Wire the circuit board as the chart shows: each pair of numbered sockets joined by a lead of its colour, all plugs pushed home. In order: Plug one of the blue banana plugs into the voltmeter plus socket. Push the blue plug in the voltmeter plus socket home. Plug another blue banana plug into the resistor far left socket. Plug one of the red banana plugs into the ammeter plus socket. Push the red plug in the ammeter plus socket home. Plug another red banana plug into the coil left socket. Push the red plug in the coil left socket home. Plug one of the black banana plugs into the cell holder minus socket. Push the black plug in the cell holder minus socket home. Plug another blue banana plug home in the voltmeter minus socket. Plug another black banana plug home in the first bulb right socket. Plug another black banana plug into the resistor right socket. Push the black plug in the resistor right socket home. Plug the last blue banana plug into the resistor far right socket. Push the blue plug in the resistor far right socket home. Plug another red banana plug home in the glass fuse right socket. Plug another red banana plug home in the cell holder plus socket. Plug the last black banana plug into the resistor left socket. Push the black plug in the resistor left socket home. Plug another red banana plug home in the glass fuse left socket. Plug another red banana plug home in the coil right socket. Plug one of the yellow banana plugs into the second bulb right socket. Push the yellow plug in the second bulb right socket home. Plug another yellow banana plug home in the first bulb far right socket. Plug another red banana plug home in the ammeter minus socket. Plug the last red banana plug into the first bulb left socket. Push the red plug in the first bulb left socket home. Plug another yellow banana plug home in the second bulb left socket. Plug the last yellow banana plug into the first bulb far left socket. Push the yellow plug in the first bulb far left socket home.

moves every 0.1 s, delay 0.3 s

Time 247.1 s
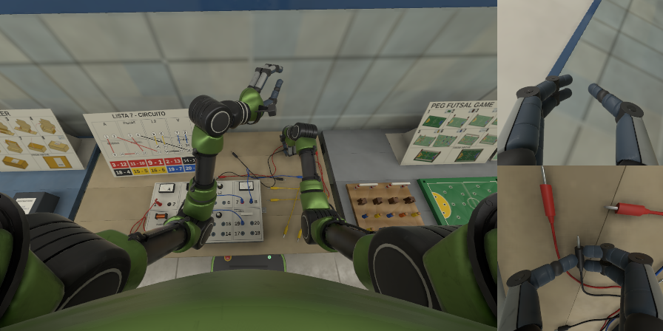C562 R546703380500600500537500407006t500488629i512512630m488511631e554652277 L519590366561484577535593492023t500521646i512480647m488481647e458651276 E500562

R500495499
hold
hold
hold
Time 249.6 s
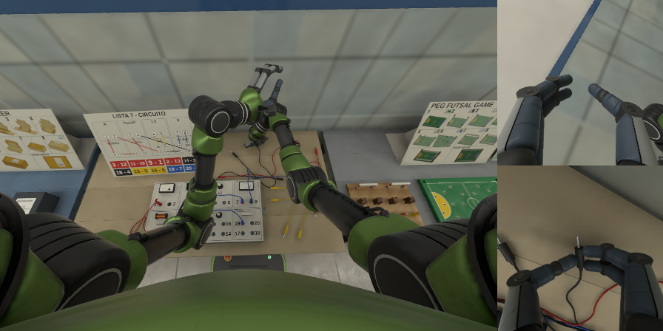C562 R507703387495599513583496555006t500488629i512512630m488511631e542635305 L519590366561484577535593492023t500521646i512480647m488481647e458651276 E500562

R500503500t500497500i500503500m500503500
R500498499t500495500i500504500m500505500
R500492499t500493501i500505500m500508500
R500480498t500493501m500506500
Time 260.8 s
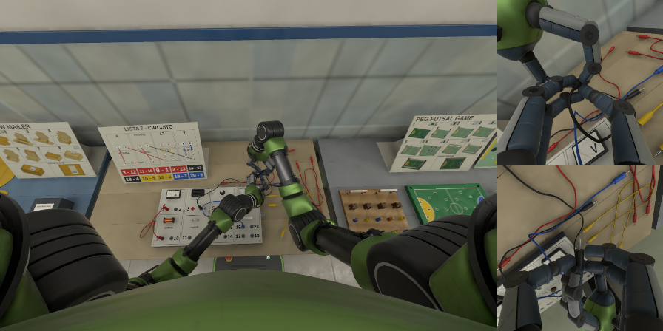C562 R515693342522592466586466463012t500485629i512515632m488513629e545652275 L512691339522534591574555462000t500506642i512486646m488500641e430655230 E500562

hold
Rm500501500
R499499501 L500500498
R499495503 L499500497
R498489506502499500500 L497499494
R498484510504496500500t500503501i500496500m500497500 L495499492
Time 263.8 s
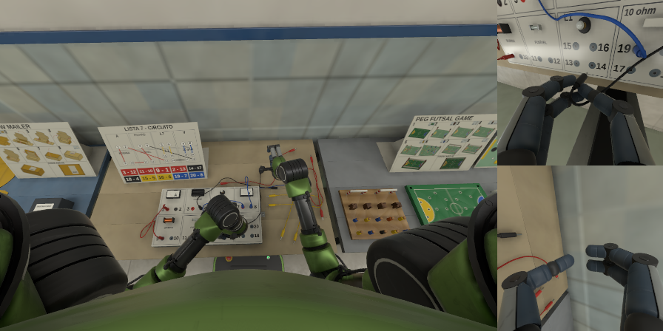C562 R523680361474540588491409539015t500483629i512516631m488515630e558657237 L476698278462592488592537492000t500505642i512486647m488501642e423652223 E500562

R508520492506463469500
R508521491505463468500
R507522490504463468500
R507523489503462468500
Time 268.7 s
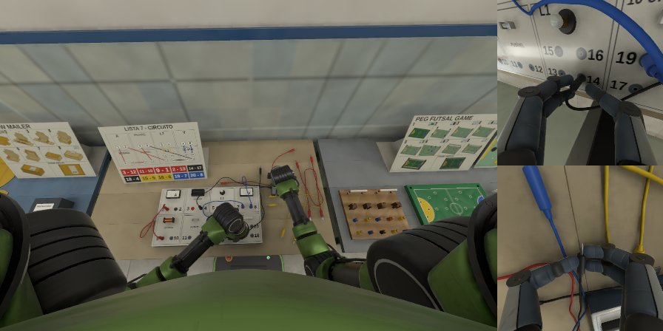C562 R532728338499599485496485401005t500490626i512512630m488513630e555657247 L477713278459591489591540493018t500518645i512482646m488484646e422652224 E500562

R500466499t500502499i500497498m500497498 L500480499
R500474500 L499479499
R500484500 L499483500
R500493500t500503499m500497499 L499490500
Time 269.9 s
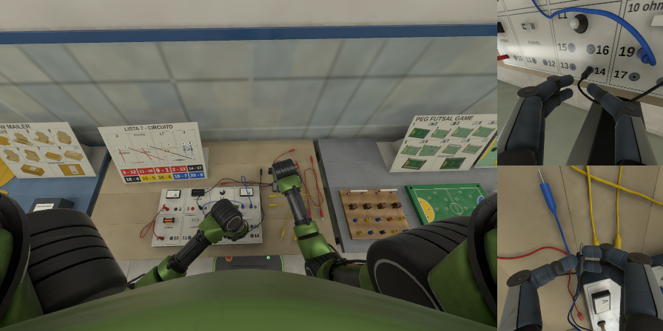C562 R532716337499599485496484401005t500489628i512511630m488511630e555657245 L476704277459591489591540493020t500519646i512482646m488483646e422652224 E500562

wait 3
R499499505500501500500 L501497500500501500500
R498496512501502499500 L501492501501504498500t500502499i500498500m500498500
R497493525502504499500 L503486504504512495500
R495490535502506499500 L504483507507520492500t500501500i500498501
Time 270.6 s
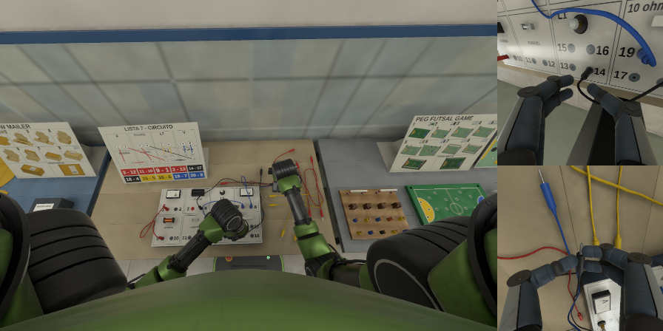C562 R532716337499599485496485401005t500489628i512511630m488511630e555657245 L476704278459591489591540493020t500519646i512482646m488483646e422652224 E500562

R493486542502507498500 L506483511511529489500
R492481544501508498500 L508483514514536486500
R491472539498508498500 L509484517516540484500
R489462532494508498500i500498499 L509484519518541483500
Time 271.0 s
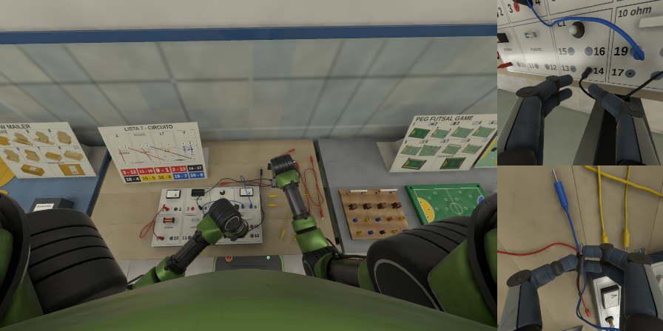C562 R531714343499599486492486401005t500489628i512511630m488511630e554657251 L477700279462593496592537484023t500521645i512481646m488481646e421651223 E500562

R488452522491507498500 L510484521521540483500
R487447513491507498500 L510483522523539484500
R489449502498506497500 L511483523526538484500
R492456493508504497500 L512483523527536485500
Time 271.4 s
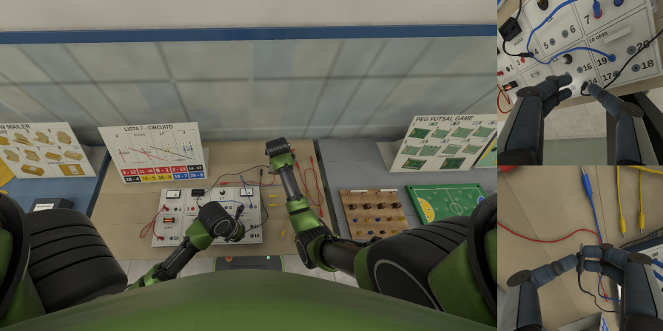C562 R528705356500599484483485403005t500489628i512511630m488511630e550655265 L480694285483596524584527452023t500520646i512480647m488481646e418648217 E500562

R495467482523502496500 L512483523529534486500
R497475473534501495500t500504498m500497498 L512483524531532487500
R499480468542500494500i500497499m500496498 L512483524533530488500
R500481466545500494500t500505497 L512483524534529490500
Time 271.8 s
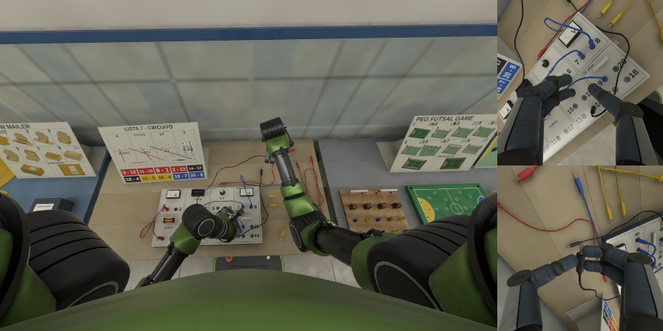C562 R525691359501598479477480405005t500489628i512511630m488511631e546653273 L484689292511588547565529430023t500520646i512480647m488481646e419644205 E500562

R501482467546499494500i500496498 L512483525536529491500
R500483468544499494500t500505497m500495498 L512484526538528493500
R500485471542498494500 L512485526540528494500
R499486473540498494500 L511486526541527496500
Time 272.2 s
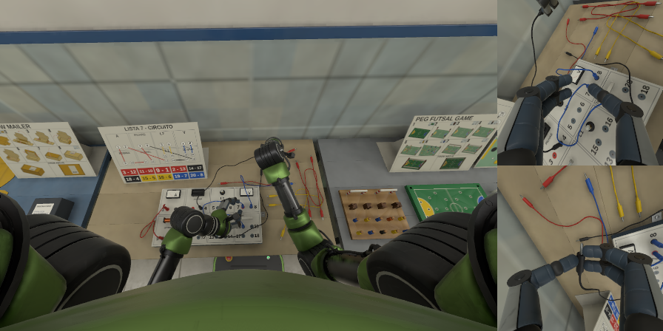C562 R524681351508597522475523406005t500489628i512511631m488511630e553657250 L489682302546561565542549424023t500520646i512480647m488481646e428642198 E500562

R498487474539498494500 L511486525541527498500
R498488474540498495500 L510486524542526499500
R498488473542498494500 L510487523542526501500
R498488472543497494500 L510488523542525502500
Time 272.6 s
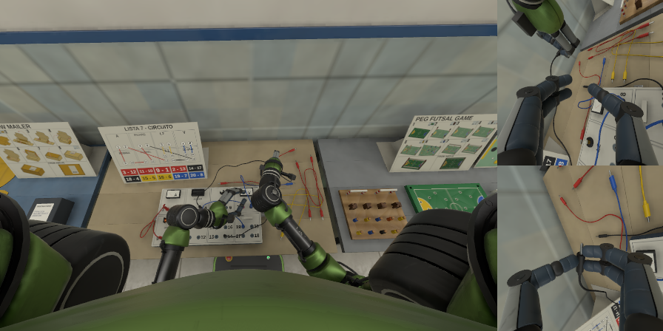C562 R524675343514576564478565427004t500489628i512511630m488511631e570655231 L493676310571528565524577441023t500520646i512480647m488481646e438644199 E500562

R497488474541497494500 L510488523542524503500
R498490478535497495500 L510487523543523504500
R498494485524498497500 L509487522543523505500
R498497491514499498500 L509487522544522505500
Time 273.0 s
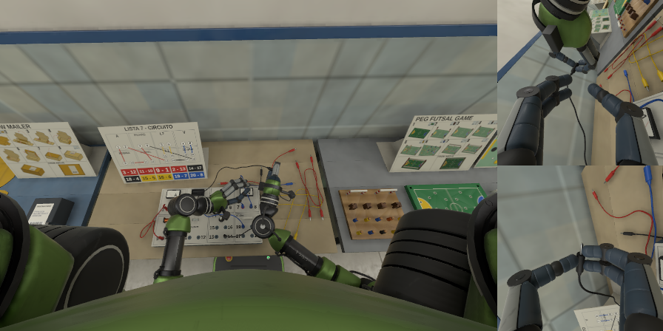C562 R524670335517540590483591463004t500489628i512511630m488511631e581652228 L497671318588500548512597477023t500520646i512480647m488481646e443650209 E500562

L509488521544521506500
L510488521543520506500
R500501499501500500500 L512489518541519507500
L514491515537516506500
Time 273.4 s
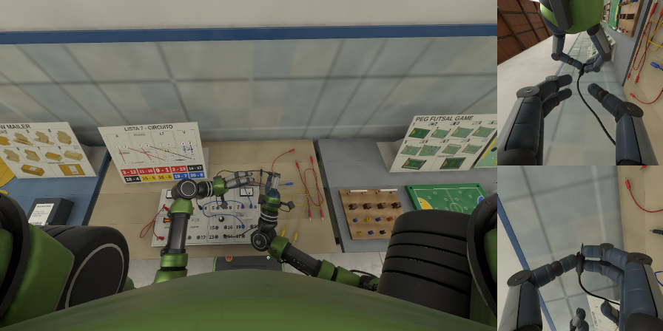C562 R524666329516509598488599493004t500489628i512511630m488511631e582652230 L501666324597488520507597523023t500520646i512480647m488481646e444654223 E500562

L516495509528512505500
L517498505518507503500
L513501501509504502500
L508501500
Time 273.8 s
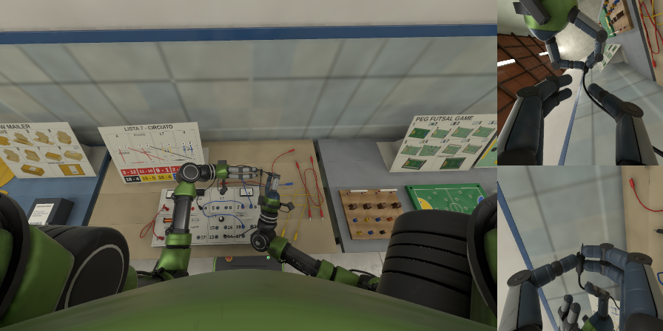C562 R524666329516507599488599495004t500489628i512511630m488511631e582652230 L504662330599492493511577563023t500520646i512480647m488481646e444657237 E500562

L504501499
hold
hold
L500501499
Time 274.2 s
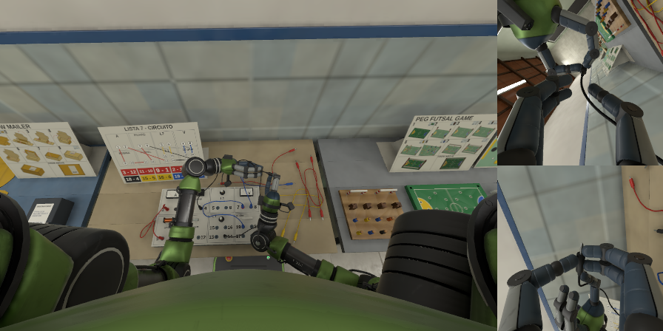C562 R524666329516507599488599495004t500489628i512511630m488511631e582652230 L509662331599497485513567573023t500520646i512480647m488481646e444657241 E500562

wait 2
L503502499501500500500
L508503498501499501500
L514504497501499502500
L518505496501499503500t500496500i500505500m500504500
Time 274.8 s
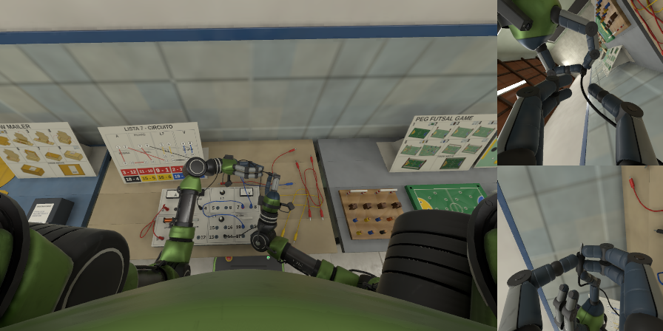C562 R524666329516507599488599495004t500489628i512511630m488511631e582652230 L509662331599497485513567573023t500520646i512480647m488481646e444657241 E500562

L519505495t500495500i500506500
L516505496t500495500i500506500m500505500
L511504497t500495500i500506500m500505500
Lt500496500m500505500
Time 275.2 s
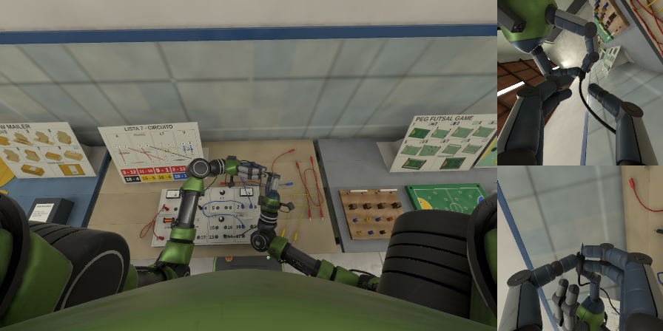C562 R524666329516507599488599495004t500489628i512511630m488511631e582652230 L513663331599499486511566574021t500520646i512481647m488481646e444657240 E500562

Lt500496498i500504498m500502499
Lt500491496i500508497m500507498
Lt500489495i500510496m500508497
Rt500503499i500497499m500496498 Lt500488495i500511496m500508497
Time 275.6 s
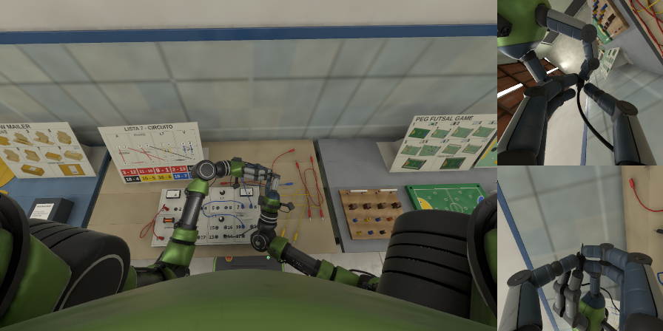C562 R524666329516507599488599495004t500489628i512511630m488511631e582652230 L517664329599500486510566574009t500513646i512488647m488487646e443657240 E500562

Rt500501499i500499499m500499499
Rt500499500i500501500m500501500 Lt500492497i500510496m500501500
Rt500498500i500503500m500503500 Lt500494498m500499501
Rt500496500i500504500m500504500 Lt500495498i500509497m500498501
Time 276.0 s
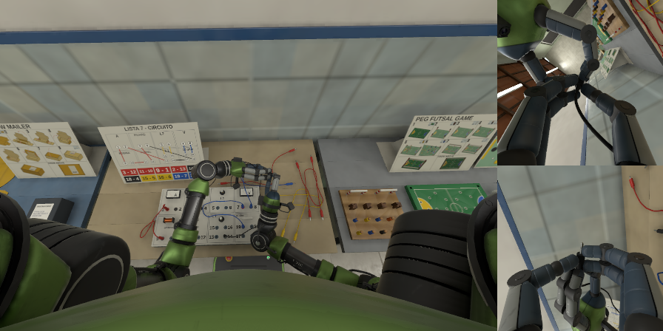C562 R524666329516507599488599495004t500490628i512511630m488511631e582652230 L517664329599500486510566574000t500509644i512488647m488495644e443657240 E500562

Rt500495500i500505500m500505500 Lt500496499i500508498m500497501
Rt500493501i500506500m500506500 Lt500497499i500507498m500497501
Lt500498500i500506498m500497501
Rt500497501 Lt500499500m500497501
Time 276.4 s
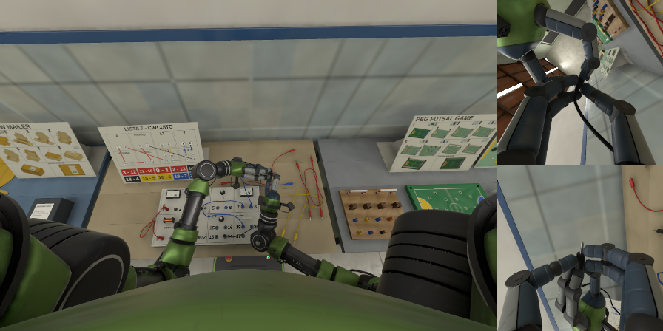C562 R524666329516507599488599495009t500487628i512513630m488513631e582652230 L517664329599500486510566574000t500509644i512488647m488495644e443657240 E500562

Lt500499500i500505498m500497501
Rt500499501 Lt500496499i500506498m500500501
R500501499 Lt500487494i500513495m500507497
R500501497 L499500500t500478487i500521490m500516492
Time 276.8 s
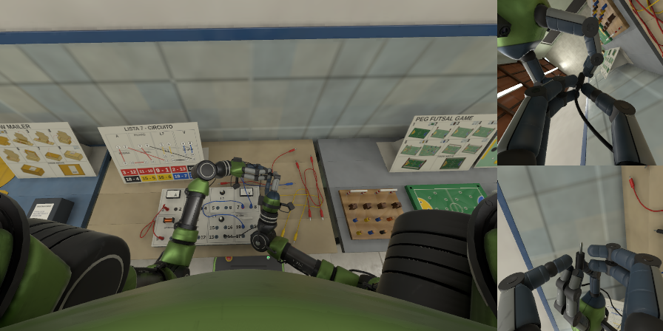C562 R524666329516507599488599495021t500481629i512519631m488519631e582652230 L517664329599500486510566574003t500510645i512488647m488492645e443657240 E500562

R501501492 L496499500t500473483i500526487m500519490
R502500486499500500500t500503500i500497500m500497500 L492499498500500501500t500476485m500513493
R505497477495500500500t500502499i500498499m500498499 L489499488501502506500
R508492468489499501500t500503500i500497500m500497500 L488501474502504511500m500510495
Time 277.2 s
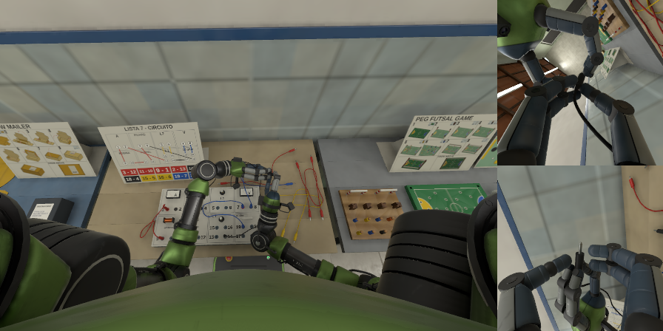C562 R524666329516507599488599495022t500480629i512519631m488519631e582652230 L517664329599500486510566574000t500508644i512488647m488495644e443657240 E500562

R512487460481499502500t500502499m500498499 L489504455503506519500
R516483455474498503500t500501500m500499500 L490508440504508526500
R519485456467498503500t500502499i500499499m500498499 L491513430505511532500
R522490460462497503500t500500501i500499500m500500501 L491517427506512536500
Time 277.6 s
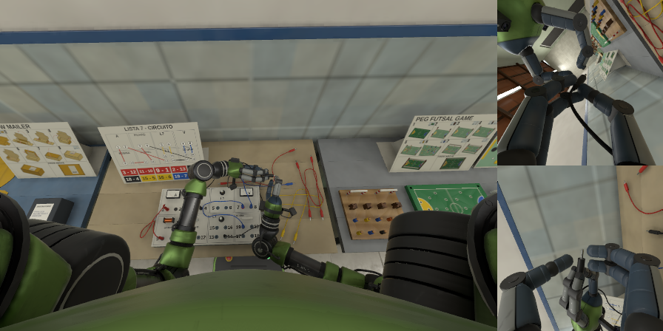C562 R525665322515511598488599490018t500482629i512517630m488517630e589650231 L514664326599505485508566575000t500505642i512487648m488500641e443657237 E500562

R522500472461497503500 L490523431506513539500
R520509483463498503500i500500501 L490528438506514540500
R517517494469498503500 L489533450507514541500
R513521502474499503500 L490538460507514541500
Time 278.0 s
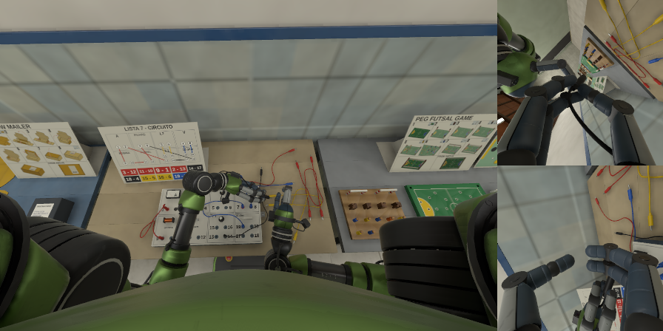C562 R531661308512543589485590459014t500484629i512515630m488515630e606642241 L511668306590537476495563578000t500505642i512487648m488501642e438655225 E500562

R511523509479499502500 L491543472507513539500
R509524513483499502500 L492546481506512535500
R508525516485499502500 L494546489504509526500
R508527519486499502500 L496544493503506518500
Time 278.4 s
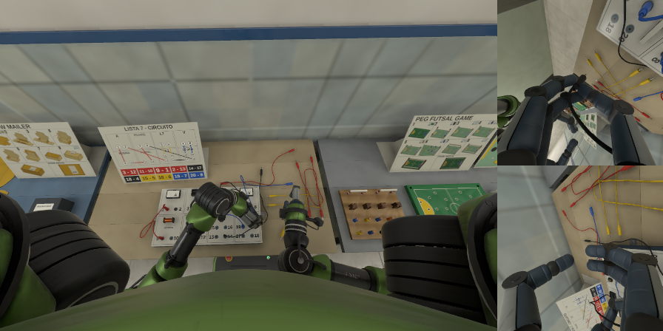C562 R537666304509574567484567428015t500483630i512515631m488516631e612636231 L507679287560574469481551584000t500505642i512487648m488500642e428653224 E500562

R508531523486499503500 L498537497
R508535527485498503500 L499528498
R509541533484498503500 L499517500
R510546539482498503500
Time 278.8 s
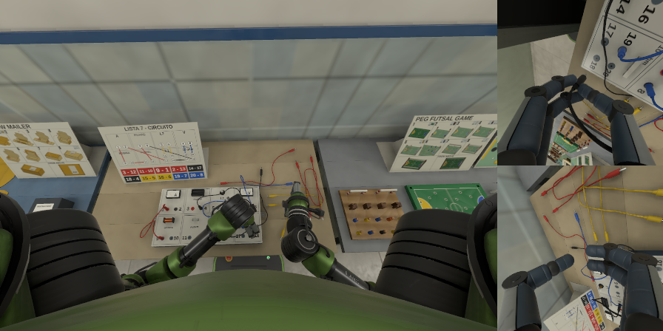C562 R540674308507585551484552416015t500483630i512515631m488516631e599638211 L505694282529590468475539589000t500505642i512487648m488500642e427655232 E500562

R511553545481499502500
R512557549480499502500
R512560551480498502500
R512559551481498503500
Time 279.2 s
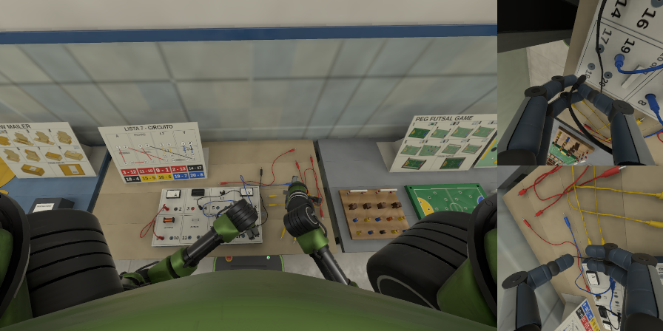C562 R543687318504594535484535408015t500483630i512515631m488516631e576645205 L504701282525591468475538589000t500505642i512487648m488500642e426655233 E500562

R510552545483499502500
R508542536487499502500
R505527523491499501500
R503515513
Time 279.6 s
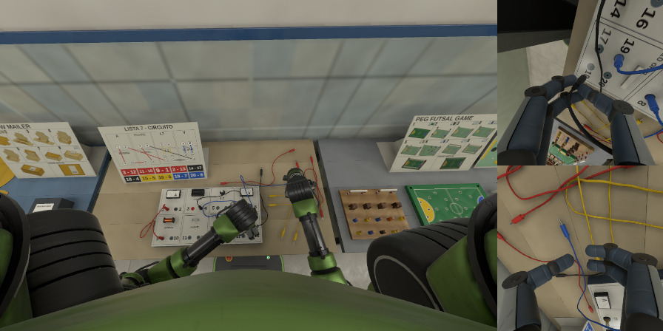C562 R546706333502599513485513402015t500483630i512515631m488516631e560655224 L504701282525591469475538589000t500505642i512487648m488500642e426654233 E500562

R501507505
hold
hold
hold
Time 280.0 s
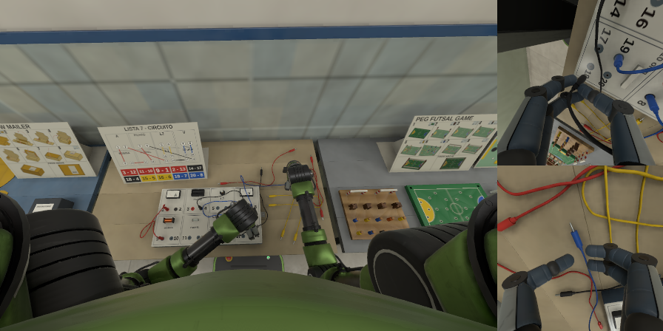C562 R548717343500600500486500401015t500483630i512515631m488516631e556657239 L504701282525591468475538589000t500505642i512487648m488500642e426654232 E500562

R502505500 L500504499499500502500
R504510499500499500500 L500508499499500503500
R507517499500497500500 L500513499498500505500
R508523499500496500500 L499516499498500505500
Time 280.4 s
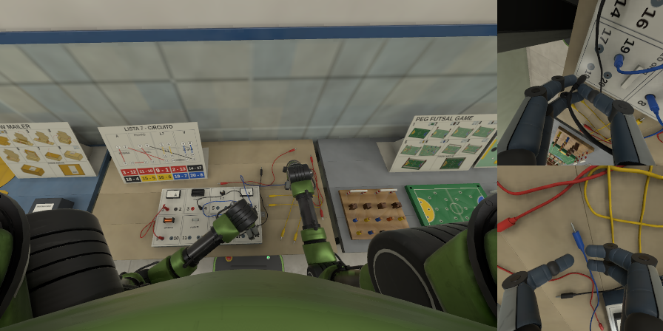C562 R548718343500600500486500401015t500483630i512515631m488516631e556657240 L504701282525591468475538589000t500505642i512487648m488500642e426654232 E500562

R506525499 L499517500498500505500
R504524499t500505500i500495500m500495500 L499516500
R502520499 L500514500
R501515499t500505500i500495500m500494500 L499514500
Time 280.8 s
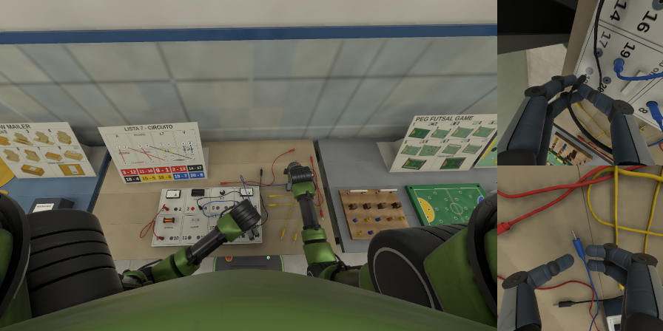C562 R550722343500600500488500401015t500483630i512515631m488516631e556657240 L504704282521592467473538588000t500505642i512487648m488500642e428655234 E500562

R500510499t500500499i500494500m500500499 L499513500
Rt500501499i500498498m500497498 L499514501
R500507498t500504499i500497498m500496498 L499515502
R500503498t500506498i500496498m500495498 L499514502
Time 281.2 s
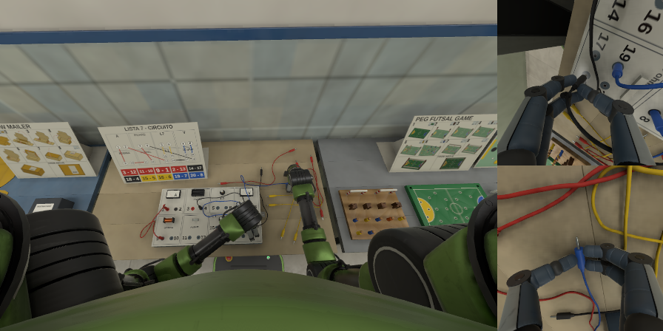C562 R551728344500600501490501401007t500488629i512512631m488513631e556657241 L504709282519592466472539588000t500504642i512486648m488500642e429655235 E500562

R500494498 L499513501
R500484498i500495498 L500511499t500482489
R500472499m500495498 L501510498
R500466500 L501510498t500485491
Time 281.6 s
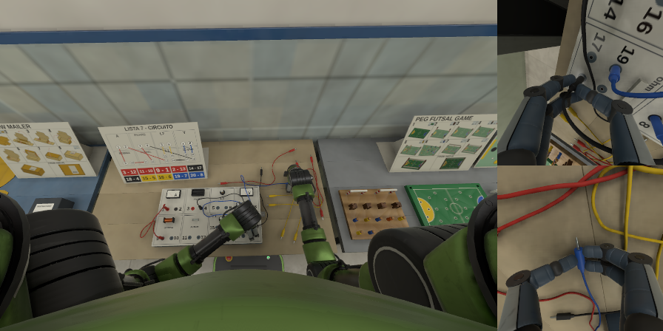C562 R551728344500600501489501401006t500488628i512511630m488512630e556657241 L504712283519592465472539588000t500501640i512485648m488500642e429655235 E500562

R500471500
R501480500 L501509499t500486492i500529486
R501489500 L502507498t500493497i500523490m500504498
L502505498t500508504i500509495m500492502
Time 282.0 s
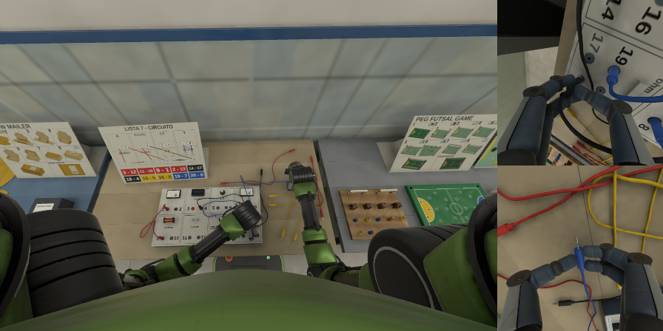C562 R551720343500600500489500401006t500488629i512511630m488512630e556657240 L504713283519592465473539588000t500499638i512484648m488500642e430655235 E500562

L502502497t500518507i500499498m500484504
L502500497t500519507i500498499m500484505
Lt500516505i500497500
R500501499 L501498499t500506501i500497500
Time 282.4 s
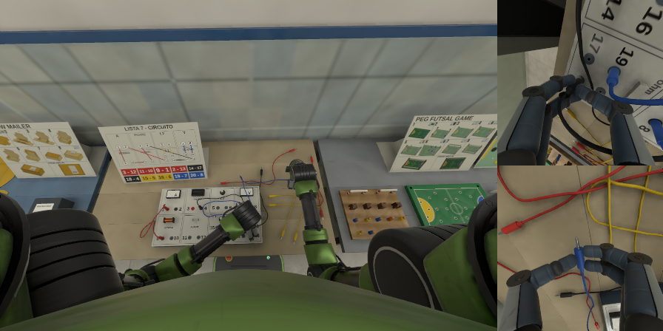C562 R551715343500600500489500401006t500488629i512511630m488512630e556657240 L504713283519592465472539588000t500503640i512485647m488498642e430655235 E500562

L500497499t500502500i500499500m500498500
L500494499
L500487499t500499500
L500481499
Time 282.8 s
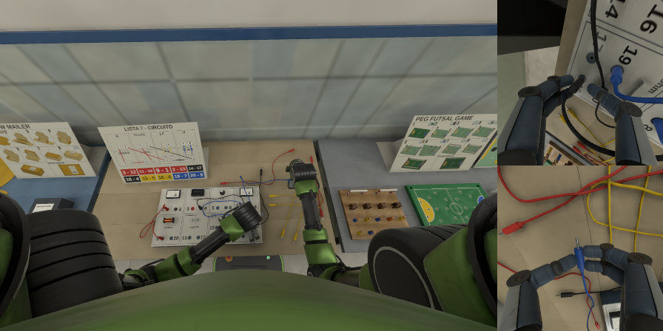C562 R551715343500600500489500401006t500488629i512511630m488512630e555657240 L504713282519592466472538588020t500520646i512482647m488483647e429655235 E500562

L500479499
L500482499
L500489499
R500501500 L500495500
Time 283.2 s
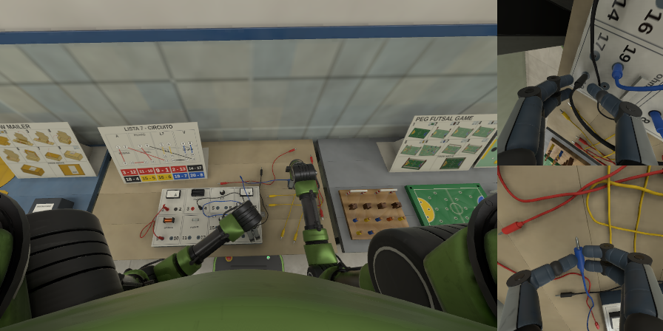C562 R551715343500600500489500401006t500488629i512511630m488512630e556657239 L504709282519592466472538588020t500519646i512482647m488482647e429655235 E500562

hold
hold
hold
L500501499503500499500t500498499i500501499m500501499
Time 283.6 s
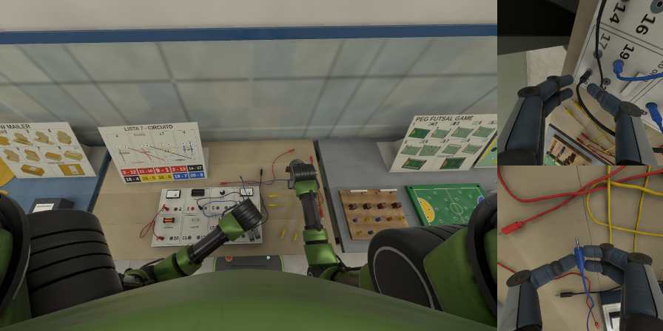C562 R551716343500600500489500401006t500488629i512511630m488512630e556657239 L504704282519592466472538588020t500519646i512482647m488482647e429655235 E500562

L500502498506500498500t500493498i500505499m500505499
L500503496511500495500t500497499i500502500m500502500
L500504496515500494500t500493498i500505499m500505499
L500504496514500494500t500498501i500503501m500503501
L500505497511501495500i500503501m500503501
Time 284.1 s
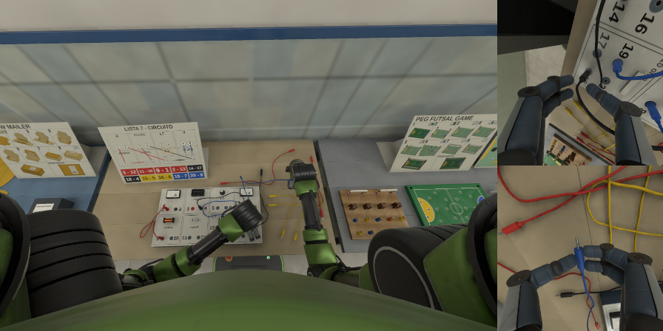C562 R551716343500600500489500401006t500488629i512511630m488512630e555657239 L504704282520593468473536589016t500516645i512483646m488484646e428655234 E500562

L500505498507501496500t500499502i500503501m500503501
L500505499t500497501i500505500m500505500
Lt500495500i500506500m500506500
Lt500494500i500506500m500506500
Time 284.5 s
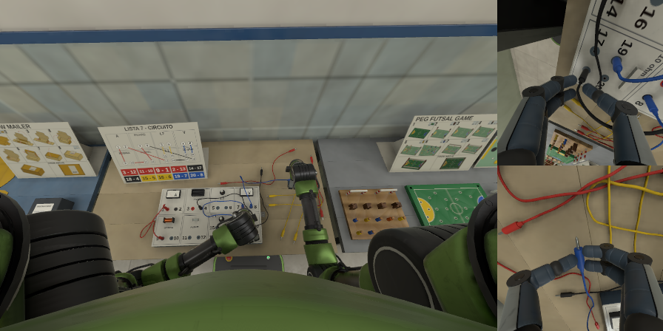C562 R551715343500600500489500401006t500488629i512511630m488512630e556657240 L504705281525595482475525594008t500512645i512487647m488488647e420653232 E500562

L500503500t500494500i500503500m500506500
L500504500t500500499i500500499m500506499
L500505499t500492496i500509496m500506497
L500506499t500481490i500518492m500513493
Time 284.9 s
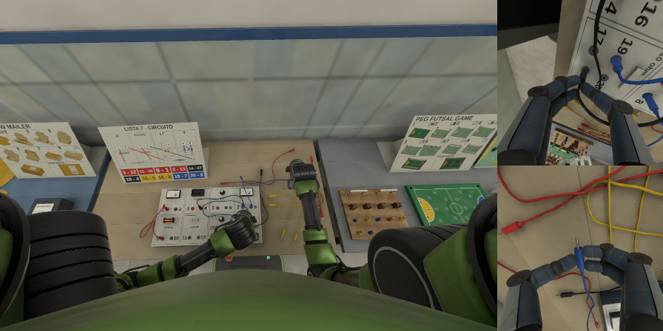C562 R551716343500600500489500401006t500488629i512511630m488512630e556657239 L504706281527595485476522594000t500508646i512492647m488493647e418652232 E500562

L500506499t500472483i500526487m500520488
Lt500472481i500527486m500520488
hold
L500505499t500473482
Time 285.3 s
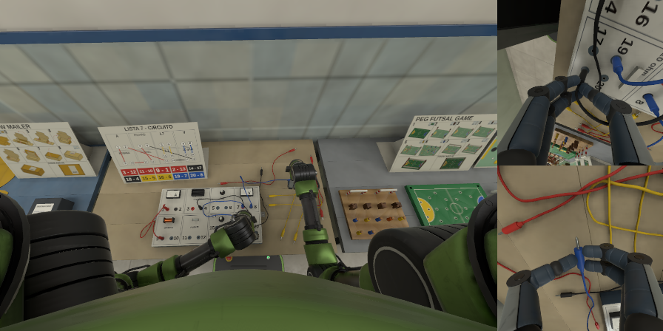C562 R551716343500600500489500401006t500488629i512511630m488512630e556657239 L504707281527595485476522594000t500506645i512491647m488499646e418652232 E500562

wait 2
L500505500
hold
L500506501
hold
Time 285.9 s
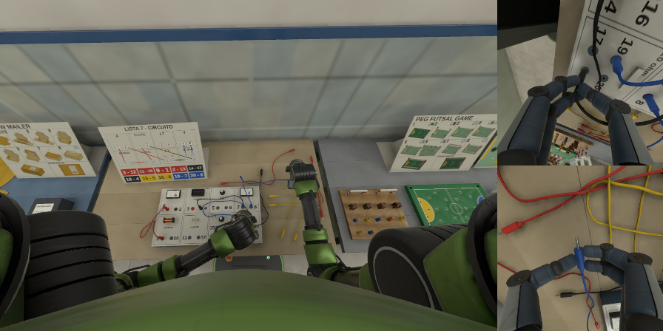C562 R551716343500600500489500401006t500488629i512511630m488512630e556657240 L504707281527595485476522595000t500504644i512491647m488501644e418652232 E500562

L499508501
L499510500
L499512500
L499514499
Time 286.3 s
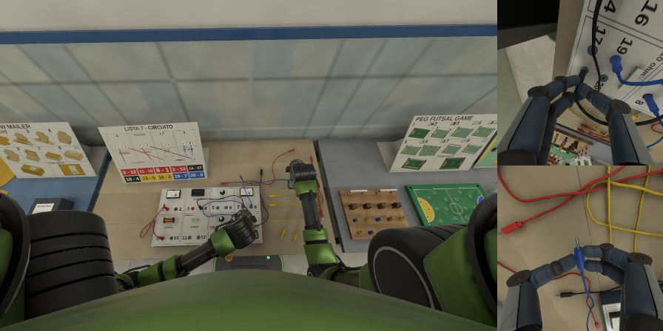C562 R551716343500600500489500401006t500488629i512511630m488512630e556657240 L504707282527595485476522594000t500504644i512491647m488501644e418652232 E500562

L499512499
L499512499
Lt500476485i500525488m500515491
Lt500480488i500523490m500512493
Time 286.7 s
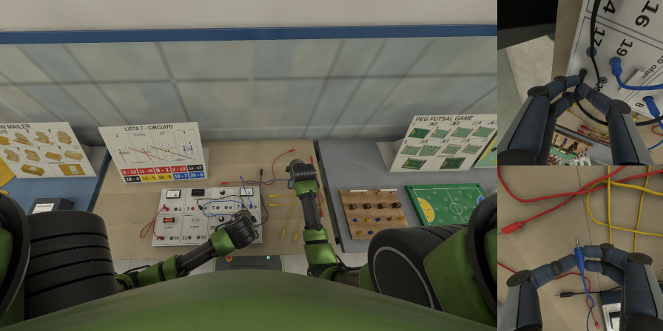C562 R551716343500600500489500401006t500488629i512511630m488512630e556657240 L504708282527595485476522594000t500504644i512491647m488501644e418652232 E500562

L500512499t500484491i500520492m500509495
Lt500487494i500517495m500506497
L500512500t500491496i500513496m500504498
L499512500t500494498i500511497m500502499
L499510500t500498499i500507498m500498500
L499509499t500508501i500499500m500490501
L500506499t500514501i500494500m500485501
L500503499t500515502i500493501
L502498500t500511501i500493501
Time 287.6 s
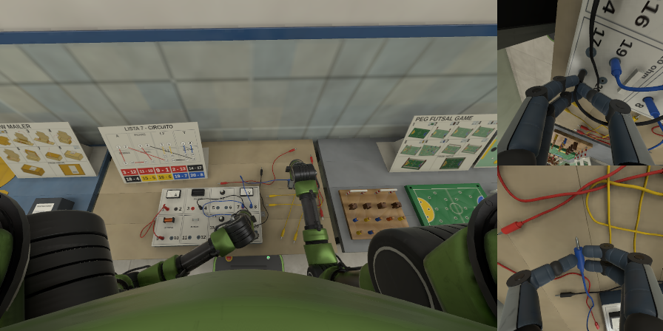C562 R551716343500600500489500401006t500488629i512511630m488512630e556657240 L504709282527595484476523594000t500504644i512490646m488498646e418652232 E500562

L501495500t500504500i500496500
Li500499500
Lt500499500m500499500
L500497500i500501500
